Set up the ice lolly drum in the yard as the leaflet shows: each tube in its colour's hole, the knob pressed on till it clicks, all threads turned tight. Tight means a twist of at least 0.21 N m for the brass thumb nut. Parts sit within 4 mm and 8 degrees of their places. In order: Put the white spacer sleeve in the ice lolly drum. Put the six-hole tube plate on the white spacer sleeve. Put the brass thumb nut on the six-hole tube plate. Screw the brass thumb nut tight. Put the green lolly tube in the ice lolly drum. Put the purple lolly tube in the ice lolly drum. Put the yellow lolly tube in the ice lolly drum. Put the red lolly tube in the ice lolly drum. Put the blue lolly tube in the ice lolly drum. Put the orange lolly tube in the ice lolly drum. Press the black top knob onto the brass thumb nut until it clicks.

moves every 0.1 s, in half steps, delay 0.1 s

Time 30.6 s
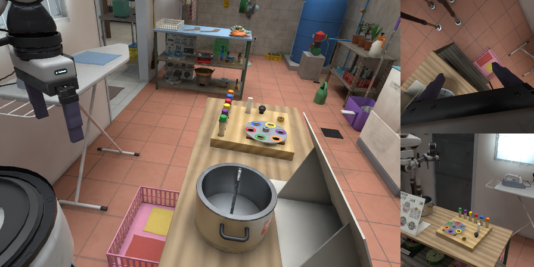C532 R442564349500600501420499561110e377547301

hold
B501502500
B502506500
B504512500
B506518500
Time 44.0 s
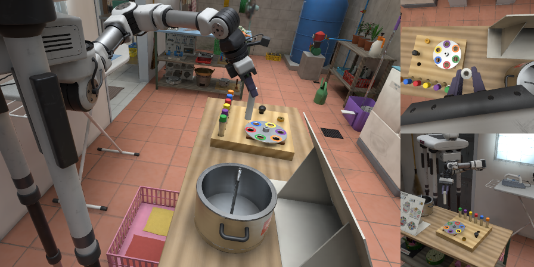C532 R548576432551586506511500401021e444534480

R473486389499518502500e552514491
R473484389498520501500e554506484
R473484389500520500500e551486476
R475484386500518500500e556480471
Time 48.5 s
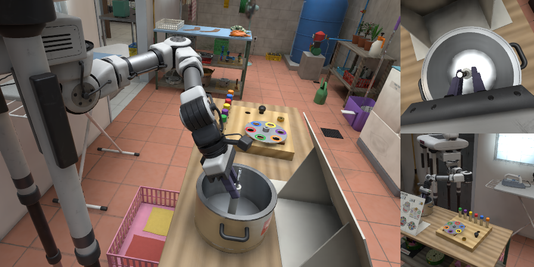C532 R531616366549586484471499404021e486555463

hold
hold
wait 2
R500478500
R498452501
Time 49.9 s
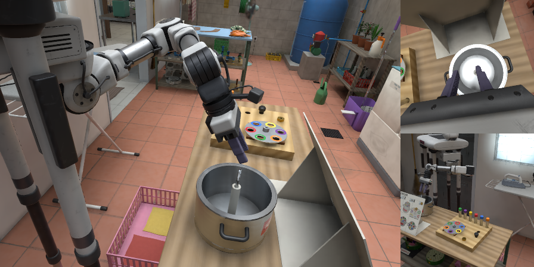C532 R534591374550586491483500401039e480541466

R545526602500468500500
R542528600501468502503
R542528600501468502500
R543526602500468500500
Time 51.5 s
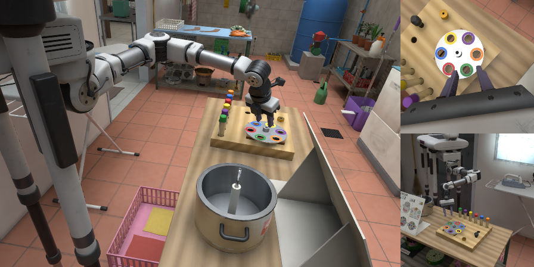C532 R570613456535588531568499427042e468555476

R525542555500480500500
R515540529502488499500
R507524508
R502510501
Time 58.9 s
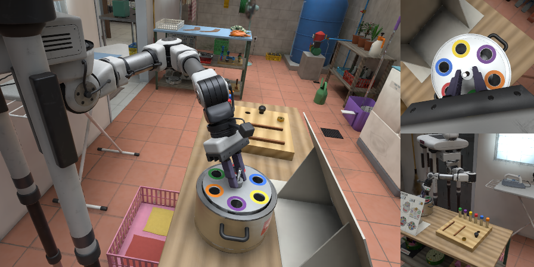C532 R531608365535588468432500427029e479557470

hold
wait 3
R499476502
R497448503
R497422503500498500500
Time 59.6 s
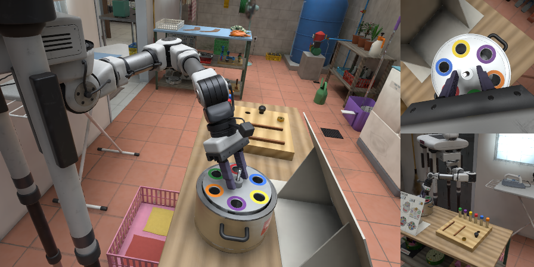C532 R531606366535588468432500427043e479556470

R501416510500494500500e490468503
R519440542500484500500
R539478576500476500500
R550506598500472500500
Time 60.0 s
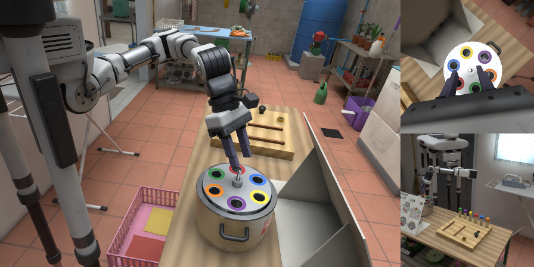C532 R532591369537588470436500423043e476549471

R553518601499472498500
R551524602499474498500
R550524600499474498500
R550524600500474500500
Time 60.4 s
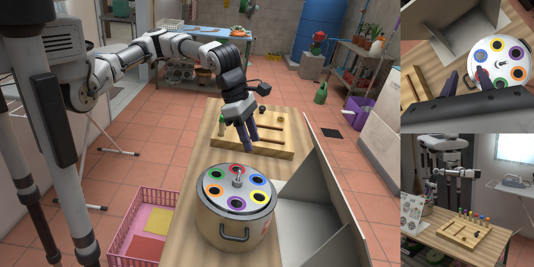C532 R543594389543588477452500412043e467552477

R550524600500474500500
R551524602502474499500
R550522600501472498503
R550522600499472498500
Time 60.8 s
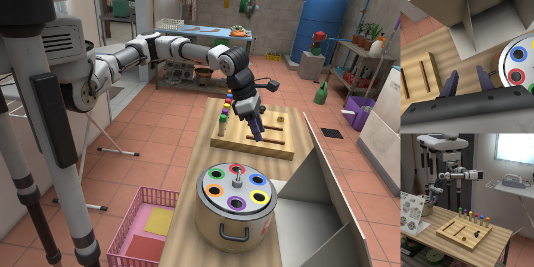C532 R554599410546587485469500405043e461555480

R550524600499474498500
R550524600502474499500
R550522600502474499500
R548522600500474500500
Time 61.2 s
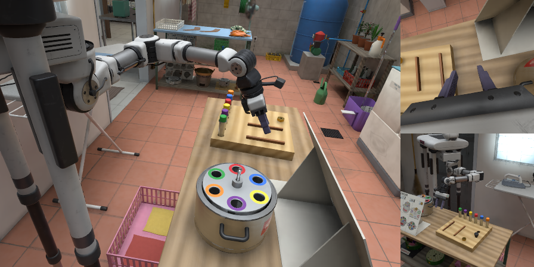C532 R565604431549587494488500401046e459558481

R548524600499474498500
R550524600501474498500
R550522598501474498500
R548522600501474498500
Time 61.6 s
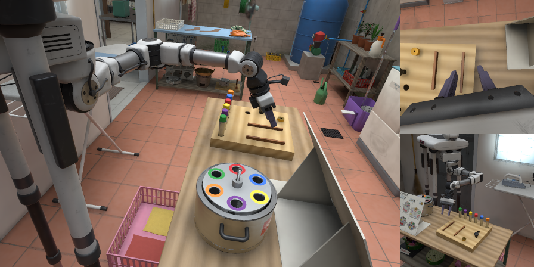C532 R575609451549587503506500400046e461561480

R548522600499474498500
R548524600500474500500
R550522598502474499503
R550522598501472498500
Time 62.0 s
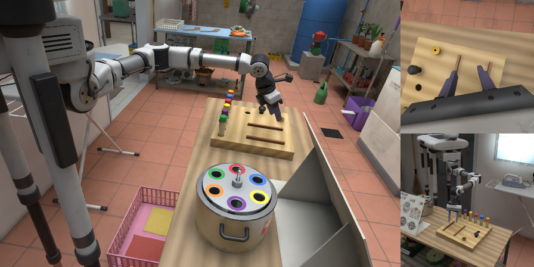C532 R586613472548587512525499403046e468563477

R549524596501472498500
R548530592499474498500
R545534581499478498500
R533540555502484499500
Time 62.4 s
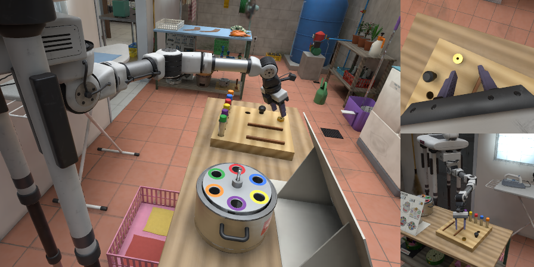C532 R596619493545587521543499410049e480567470

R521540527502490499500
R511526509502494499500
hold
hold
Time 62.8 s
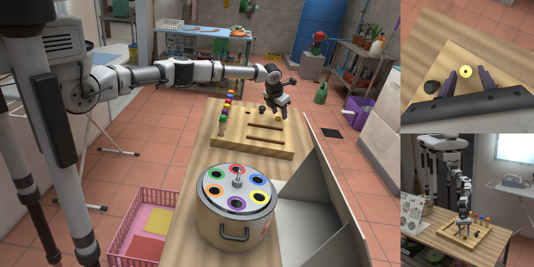C532 R601626501543587525551499414049e489570462

hold
R500490500500494500500
R499482502500486500500
R490482503500478500500
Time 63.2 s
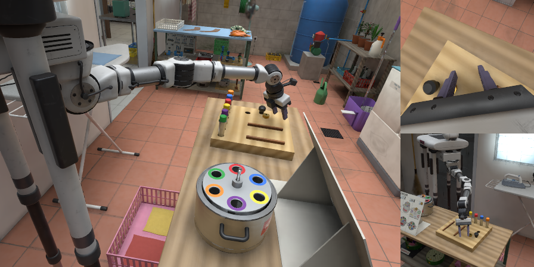C532 R601626501543587526552499415049e489570462

R483490505499474502500
R476496509497470503500
R474498510498468501500
R472502510499466502500
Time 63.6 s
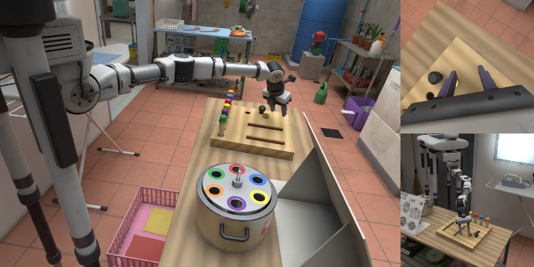C532 R598623502537587532566499425049e489568462

R471502509499468502500
R475502507497468503500
R475504507499470502500
R483512507499476502500
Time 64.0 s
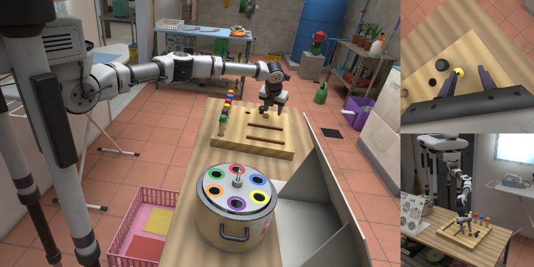C532 R592624504528588538582499443049e488566463

R492518507498482501500
R497514503498490501500
R498506501500496500500
R500500500
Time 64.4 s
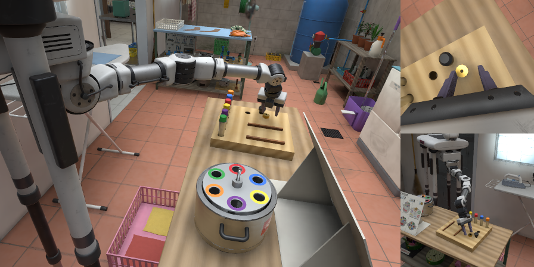C532 R590627505521589540589499455049e490567461

hold
R500500500
R494494502500498500500
R487490504
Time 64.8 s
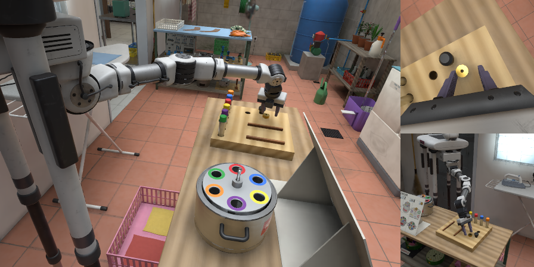C532 R590627505521589541589499455049e490567461

R481496508500498500500
R482508510
hold
R496504501
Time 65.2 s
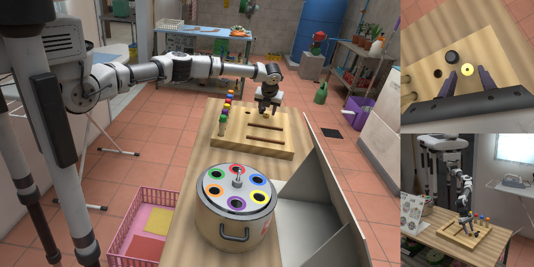C532 R587627507521589541590499456049e486567464

hold
hold
R506510507
R510520512
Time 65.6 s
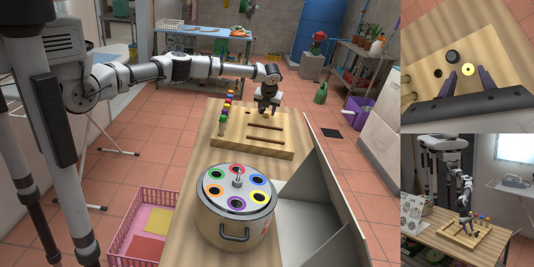C532 R587627507521589541590499456049e486567465

R509526510
R504524505500498500500
R501514502
R501504502
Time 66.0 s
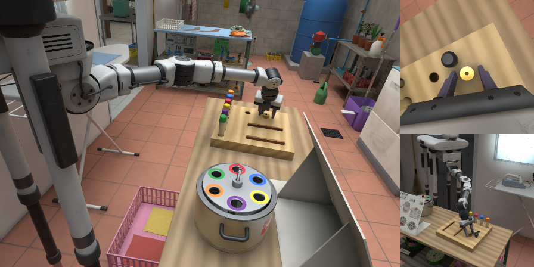C532 R588632508520589541590499457049e489570461

hold
R500500500500500500471
hold
R500500500
hold
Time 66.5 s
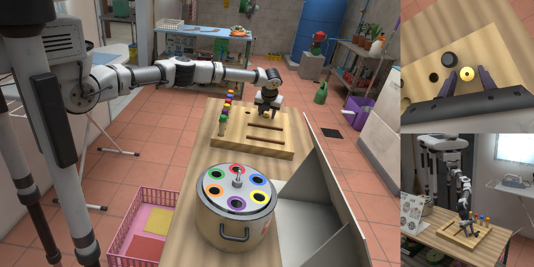C532 R588632508520589541590499457047e489570461

hold
hold
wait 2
R500476500500502500500
R501448498500506500500
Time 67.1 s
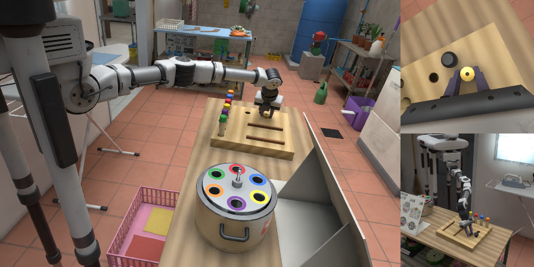C532 R588632508520589541590499457031e489570461

R499416496500512500500
R496404487500518500500
R488410460500524500500
R475432428500530500500
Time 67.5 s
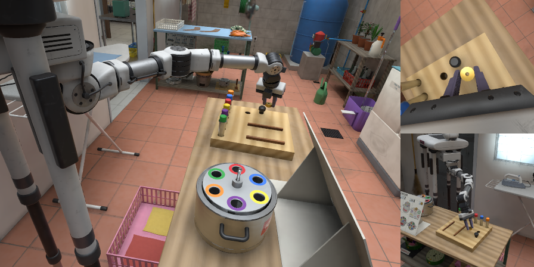C532 R588615506524589539585499448031e486562465

R466452408500530500500e431476548
R462466401498528501500
R463476396498528501500
R461482395498528501500
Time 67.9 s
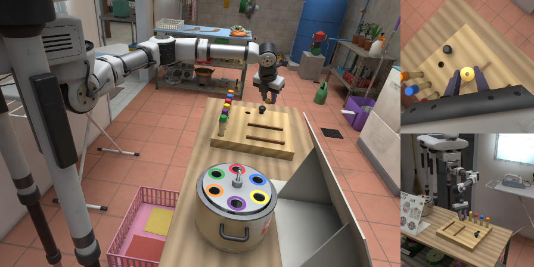C532 R580605487532588533573499431031e472556474

R460484393499528502500
R460484393499526502500
R462486392498526501500
R462486392498528501500
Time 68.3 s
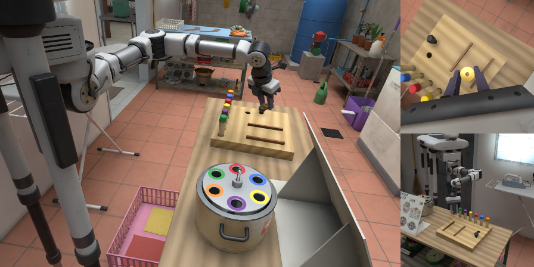C532 R571601465538589527558500418031e464553478

R461486395500528500500
R460486393500526500500
R462484392498526501500
R462484392498528501500
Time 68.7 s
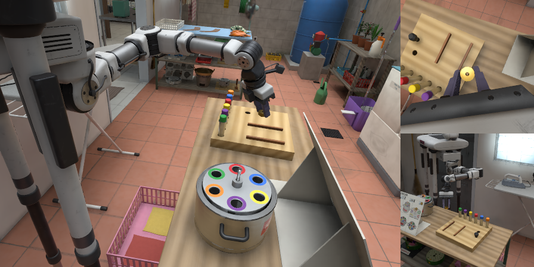C532 R563598444543588519541500409031e460550480

R460486393498528501500
R459484391498526501500
R460484393501526502500
R462484392501528502500
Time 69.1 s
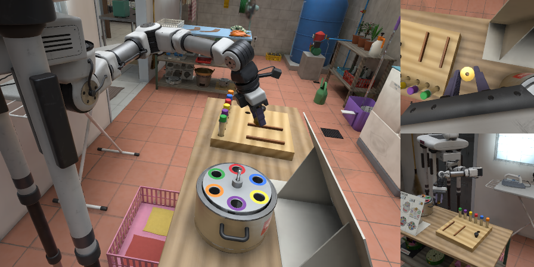C532 R554595422545589510523499403031e461548479

R459486391500528500500
R460484393498526501500
R458484394498526501500e539496478
R460484393500528500500
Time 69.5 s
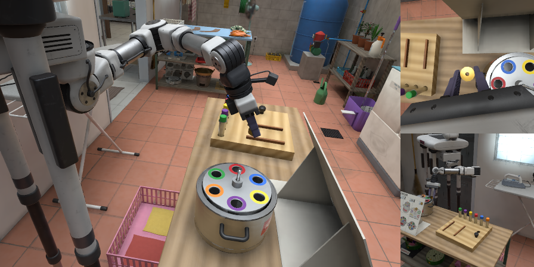C532 R545592400546589502504500400031e467545475

R458484394500528500500
R458484394500526500500
R459490397498526501500
R463500404498526501500
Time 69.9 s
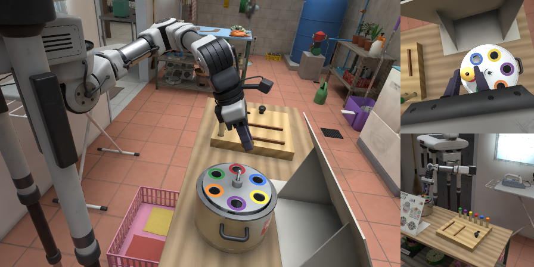C532 R536588378546589493484500401031e477542468

R474518435500520500500
R488532466500514500500
R497526490
R499510498
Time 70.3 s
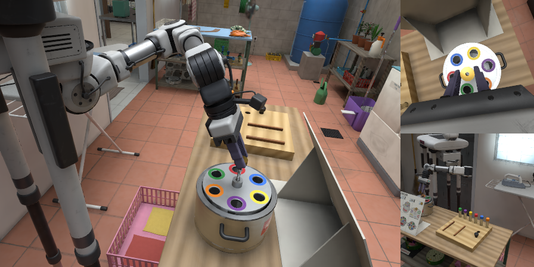C532 R531593366544589487471500404031e485542462

hold
hold
R500510500
R501522498
R501528498
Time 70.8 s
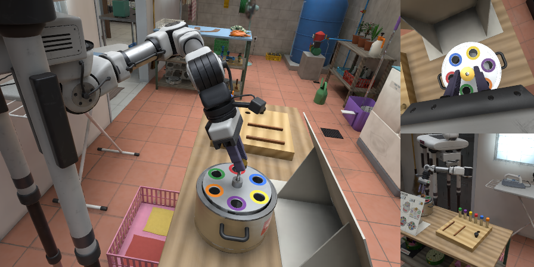C532 R531594366544589487471500404031e485543462

R502530499
R500530500
R500528500
R500518500
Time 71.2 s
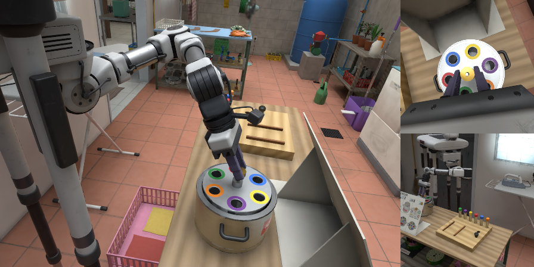C532 R531601366544589486471500404031e486546462

hold
R500500500
hold
R500500500500500500513
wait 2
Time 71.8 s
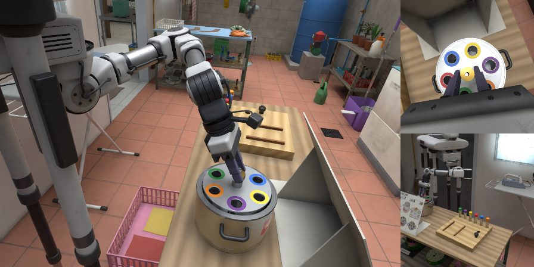C532 R531602366544589486471499404031e486547462

hold
hold
R500502500502500506500
R500502500505500515500
R500502500507500523500
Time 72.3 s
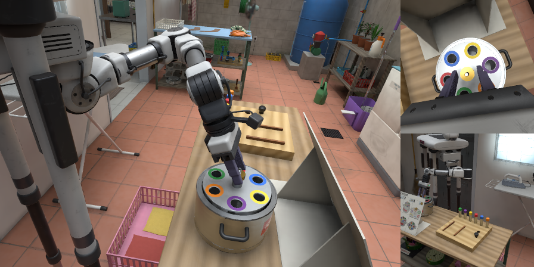C532 R531602366543589487471499404044e486547462

R498502499509500529500
R498504499509500531500
R498504499508500533500
R496502499508500533500
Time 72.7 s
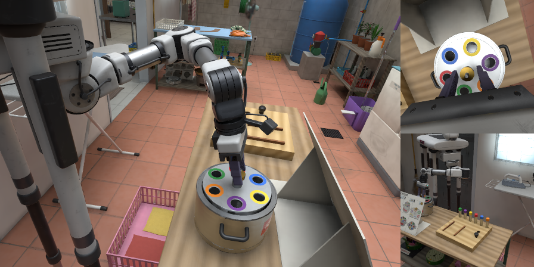C532 R531603366525597493472500404044e491545457

R496500501509500531500
R498500501507500523500
R499500498505496515500
R500500500503478510500
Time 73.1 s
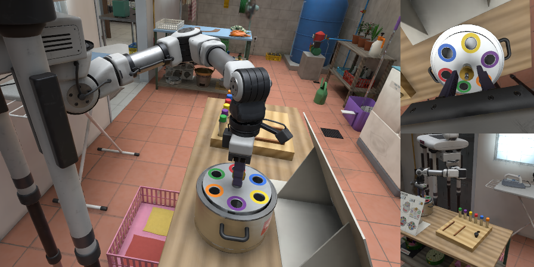C532 R530603366504600498472500404044e495545451

R500500500501456504500
R501500502500426500500
R500500500500404500500
R500500500500394500500e495480497
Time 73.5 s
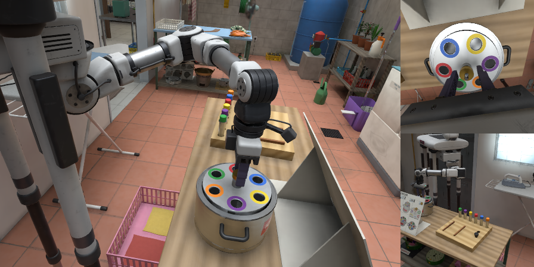C532 R530603366500600500502500400044e496543450

R500500500500392500500
R500500500500390500500
R500498500500394500500
R499500498499412498500
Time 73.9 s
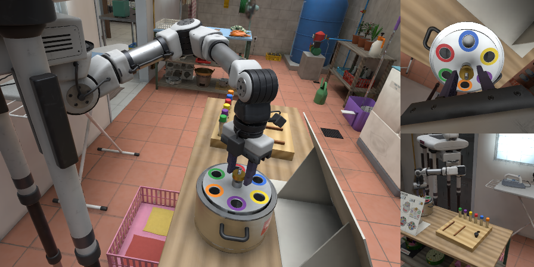C532 R530603366500600500571500430044e495538449

R500500500500436500500
R500500500500464500500
hold
R500500500
